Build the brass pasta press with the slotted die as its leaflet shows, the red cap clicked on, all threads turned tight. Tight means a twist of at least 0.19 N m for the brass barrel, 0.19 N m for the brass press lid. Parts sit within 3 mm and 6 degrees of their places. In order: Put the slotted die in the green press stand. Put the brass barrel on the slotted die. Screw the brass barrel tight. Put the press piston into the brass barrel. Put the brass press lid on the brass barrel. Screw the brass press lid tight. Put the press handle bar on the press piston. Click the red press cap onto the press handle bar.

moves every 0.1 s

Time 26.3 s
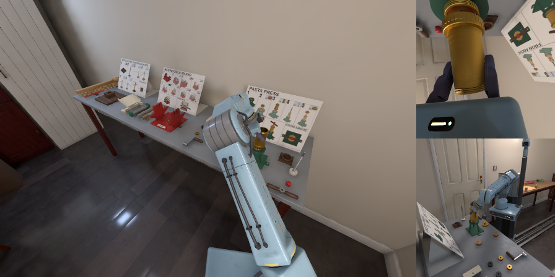C541 R565626398564577493511500599048e512567325

R499507500e493508503
R500507499e493508503
R499506500e494507502
R499504500e495506502
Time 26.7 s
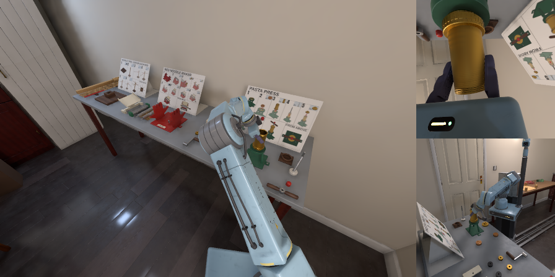C541 R565630398564577493511500599048e509570326

R500503499e495506502
hold
hold
R500504499500500500515
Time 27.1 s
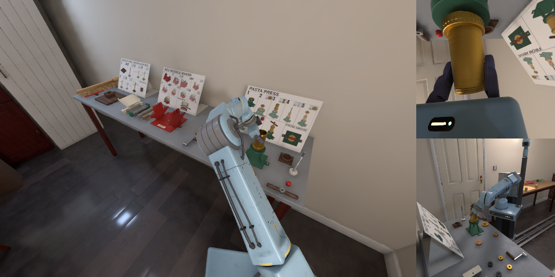C541 R565630398564577493511500599048e507572327

hold
hold
hold
hold
hold
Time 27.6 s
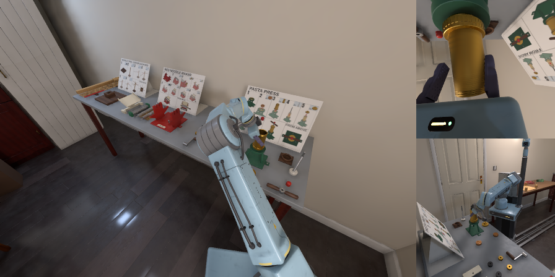C541 R565630398564577493511500599063e507572327

R499499503500495503500e500497498
R498497505500490508500e501493495
R495496504500483513500e503485490
R493496502499477516500e506479486
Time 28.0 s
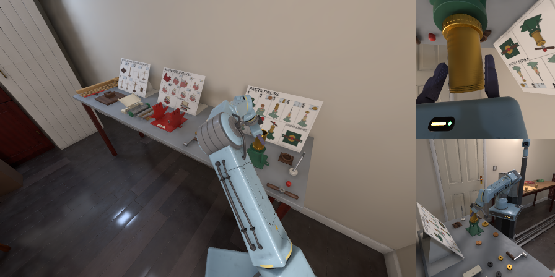C541 R564630400553585504492501600063e508569325

R492495500497474518500e512477487
R492496500496472519500e524474489
R492497498494472519500
R492496496491472519500
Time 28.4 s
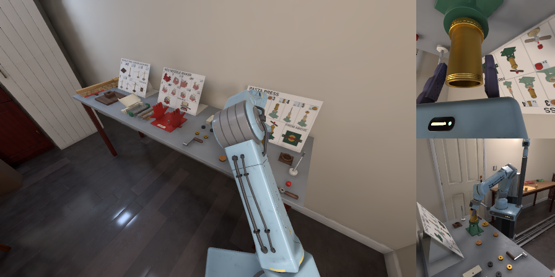C541 R560628399524596512452500588063e517558320

R493495496489473517500
R494495496489475515500
R497496495491480511500
R500496494493486507475
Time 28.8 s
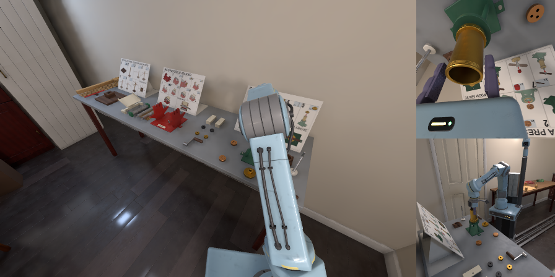C541 R558626397502600502426500567063e531554321

R501498496496493504500
R502500498
hold
hold
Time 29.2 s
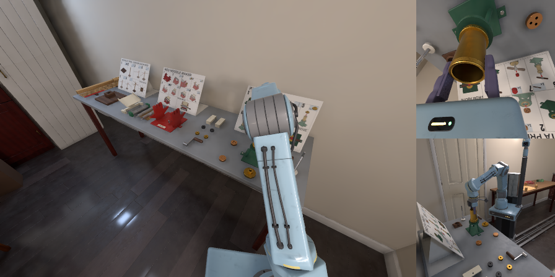C541 R559625396500600500423500564048e534554322

R502500501500511500500
R504500503500523500500
R506500504500535500500
R508500504500543499500
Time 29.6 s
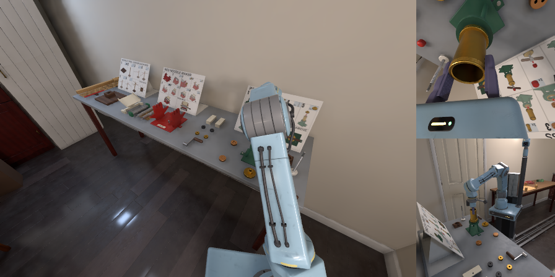C541 R560625398500600500454500589048e533556323

R509500503500546499500
R510500501500546499500
R510500499500546500500
R510500498500546500500
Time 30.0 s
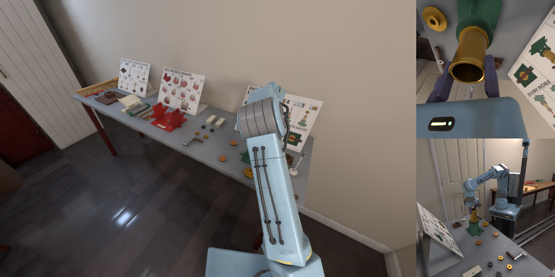C541 R565626398500600500522500598048e532558325

R509500496500546500500
R508500495500546500500e492504502
R507500493500546500500
R506500492500546500500
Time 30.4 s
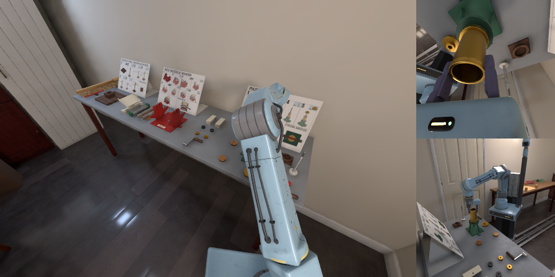C541 R568626396500600500579500561048e529560326

R504500491500547500500
R503500491500546500500
R501500490500546500500
R500500490500546500500
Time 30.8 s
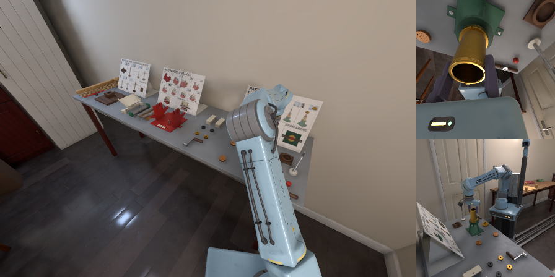C541 R569626392500600500600500496048e526560325

R498500490500546500500
R496500491500546500500
R494500492500546500500
R493500493500546500500e486504498
